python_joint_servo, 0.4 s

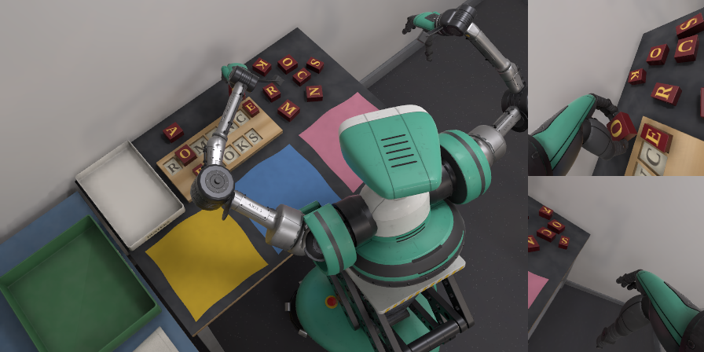R joints 74 76 -12 118 -100 100 -149, 495 -348 180, 0 0 -100, 100 0 0, 96, tips 15 -12 123, 21 106 124, 4 106 125, -13 107 122, -28 104 102. L joints 141 43 -113 93 85 -58 26, 674 170 85, 8 20 -98, -92 40 1, 41, tips 15 -18 125, 23 -74 125, 7 -74 125, -11 -43 56, -22 -42 51. Torso joints 86. Base. Camera -265 517 1520, 40 -18 -90, -47 -88 -4
right.servo_j([1.294, 1.330, -0.210, 2.062, -1.738, 1.750, -2.606])
right.gripper.move(0.096)
right.move_thumb(0.015, -0.012, 0.123)
right.move_index(0.021, 0.106, 0.124)
right.move_middle(0.004, 0.106, 0.125)
right.move_ring(-0.013, 0.107, 0.122)
right.move_little(-0.028, 0.104, 0.102)
left.servo_j([2.464, 0.747, -1.978, 1.625, 1.481, -1.019, 0.454])
left.gripper.move(0.041)
left.move_thumb(0.015, -0.018, 0.125)
left.move_index(0.023, -0.074, 0.125)
left.move_middle(0.007, -0.074, 0.125)
left.move_ring(-0.011, -0.043, 0.056)
left.move_little(-0.022, -0.042, 0.051)
torso.move(0.086)
base.move(0.000, 0.000, 0.000)

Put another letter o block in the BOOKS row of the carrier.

right.servo_j([1.293, 1.331, -0.209, 2.063, -1.737, 1.749, -2.606])
left.servo_j([2.515, 0.739, -2.007, 1.695, 1.385, -1.168, 0.769])
left.gripper.move(0.026)
left.move_thumb(0.016, -0.036, 0.121)
left.move_index(0.022, -0.064, 0.123)
left.move_middle(0.006, -0.065, 0.123)
left.move_ring(-0.011, -0.044, 0.055)
left.move_little(-0.021, -0.041, 0.052)
